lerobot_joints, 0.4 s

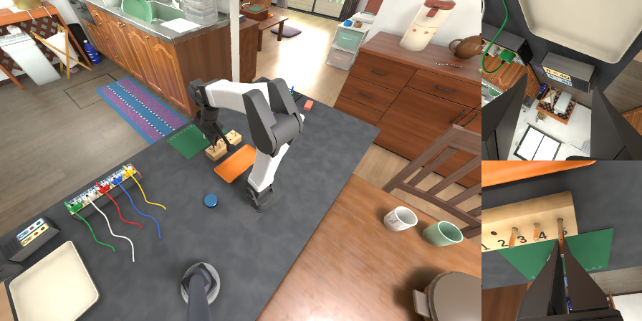R joints -3 -6 117 51 87 -7, 337 -315 89, 32 3 -95, -7 100 0, 5. L joints -28 -20 131 42 55 -20, 316 339 106, 60 -33 -73, 12 94 -32, 75. Camera -105 -51 638, 45 -41 -79, -68 -73 0
{"right_j1.pos": -3.5, "right_j2.pos": -6.0, "right_j3.pos": 117.2, "right_j4.pos": 50.5, "right_j5.pos": 87.4, "right_j6.pos": -7.3, "right_grip.pos": 6, "left_j1.pos": -27.8, "left_j2.pos": -20.1, "left_j3.pos": 130.8, "left_j4.pos": 41.9, "left_j5.pos": 55.3, "left_j6.pos": -19.5, "left_grip.pos": 100}

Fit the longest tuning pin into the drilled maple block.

{"right_j1.pos": -3.5, "right_j2.pos": -5.9, "right_j3.pos": 118.5, "right_j4.pos": 49.1, "right_j5.pos": 87.4, "right_j6.pos": -7.3, "right_grip.pos": 5, "left_j1.pos": -27.8, "left_j2.pos": -20.1, "left_j3.pos": 130.8, "left_j4.pos": 41.9, "left_j5.pos": 55.3, "left_j6.pos": -19.5, "left_grip.pos": 100}
